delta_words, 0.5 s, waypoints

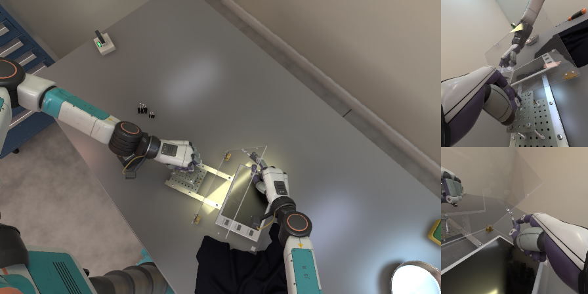R 38 840 229, -44 82 37, 14 -35 93, 0, tips 33 78 94, 28 114 114, 5 29 74, -8 26 69, -19 29 65. L -145 816 245, 32 94 -12, -94 33 9, 0, tips 21 -44 80, 20 -39 115, 6 -36 87, -9 -31 78, -20 -32 71. Camera 886, -7 93 36, 100 8 0

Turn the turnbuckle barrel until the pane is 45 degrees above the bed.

R left 5 up 3 near 23 tipright 1t501500500i503491504m500500500r500501500l501500500 L left 1 down 9 away 1 ccw 1t500498500i499495502m501500500r500500500l500500501
